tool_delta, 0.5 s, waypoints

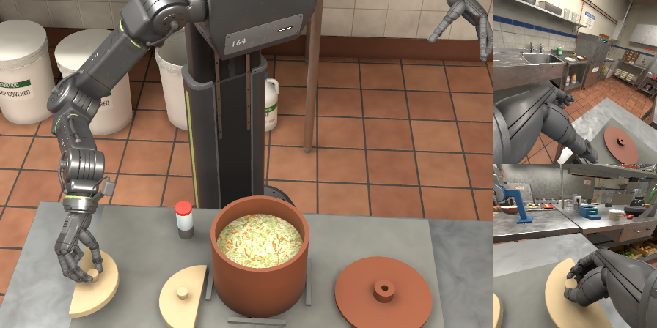R -303 1063 785, 44 78 -43, -70 0 -72, 14, tips 11 25 104, 21 51 106, 5 53 105, -9 34 48, -18 34 44. L 394 774 1097, -39 61 -69, -88 -3 47, 81, tips 13 10 103, 18 -89 104, 3 -89 105, -11 -90 102, -24 -88 86. Base. Camera 1140, -1 70 71, 100 1 0

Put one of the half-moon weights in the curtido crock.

R555486454501500499486t504522492i498488496m500492496r501499501l500501499 L500500500500500500500 B500500500
